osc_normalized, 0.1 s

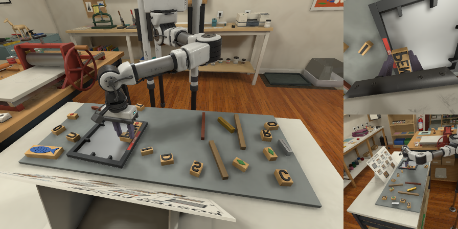R 750 -62 57, 0 0 -100, -8 -100 0, 41. Base. Camera 1160 203 469, -79 -16 -59, -17 98 -4

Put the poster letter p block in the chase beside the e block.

[-0.004, 0.004, -0.018, 0.000, 0.000, 0.000, 0.40, 0.000, 0.000, 0.000]
